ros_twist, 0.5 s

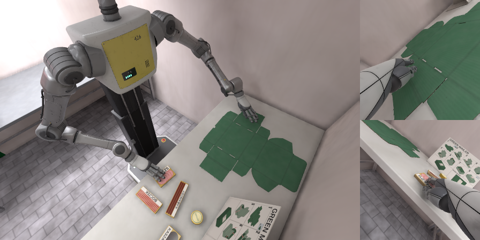R 294 -201 778, 17 4 -98, 95 26 18, 40, tips 30 104 101, 29 154 105, 5 166 109, -20 155 106. L 504 502 818, 7 -2 -100, -97 21 -7, 38, tips 30 -105 101, 28 -152 108, 5 -166 110, -19 -156 106. Base. Camera 725 -343 1723, -45 45 -77, 75 66 -5

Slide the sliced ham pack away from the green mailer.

right_twist: {linear: {x: 0.044, y: 0.055, z: 0.088}, angular: {x: 0.00, y: 0.01, z: 0.00}}
right_gripper: {position: 0.037}
right_thumb: {thumb_x: 0.000, thumb_y: 0.000, thumb_z: 0.000}
right_index: {index_x: 0.000, index_y: 0.002, index_z: -0.004}
right_middle: {middle_x: 0.003, middle_y: 0.012, middle_z: -0.011}
right_ring: {ring_x: 0.000, ring_y: 0.004, ring_z: -0.004}
left_twist: {linear: {x: 0.000, y: -0.001, z: 0.000}, angular: {x: 0.00, y: 0.00, z: 0.00}}
left_gripper: {position: 0.038}
left_thumb: {thumb_x: 0.000, thumb_y: 0.000, thumb_z: 0.000}
left_index: {index_x: 0.000, index_y: 0.000, index_z: 0.000}
left_middle: {middle_x: 0.000, middle_y: 0.000, middle_z: 0.000}
left_ring: {ring_x: 0.000, ring_y: 0.000, ring_z: 0.000}
cmd_vel: {linear: {x: 0.000, y: 0.000}, angular: {z: 0.000}}
